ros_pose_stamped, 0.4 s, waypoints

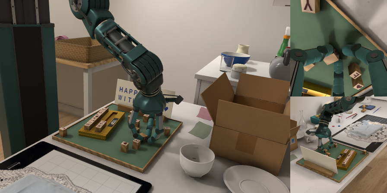R 518 72 27, 0 0 -100, 42 -91 0, 20, tips 0 -20 153, 14 8 153, -17 10 152. Base. Camera 923 -443 399, -60 72 -35, 75 65 8
pose: {position: {x: 0.5183, y: 0.0719, z: 0.0267}, orientation: {x: 0.976, y: 0.217, z: -0.002, w: 0.000}}
gripper: {position: 0.0205}
thumb: {thumb_x: 0.0000, thumb_y: -0.0196, thumb_z: 0.1525}
index: {index_x: 0.0143, index_y: 0.0082, index_z: 0.1526}
middle: {middle_x: -0.0169, middle_y: 0.0098, middle_z: 0.1523}
base: {forward: 0.0000, left: 0.0000, turn_left: 0.000}

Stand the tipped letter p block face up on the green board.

pose: {position: {x: 0.5203, y: 0.0734, z: 0.0444}, orientation: {x: 0.974, y: 0.224, z: 0.042, w: 0.004}}
gripper: {position: 0.0000}
thumb: {thumb_x: 0.0000, thumb_y: -0.0107, thumb_z: 0.1500}
index: {index_x: 0.0088, index_y: 0.0048, index_z: 0.1490}
middle: {middle_x: -0.0065, middle_y: 0.0035, middle_z: 0.1483}
base: {forward: -0.0002, left: 0.0000, turn_left: 0.000}
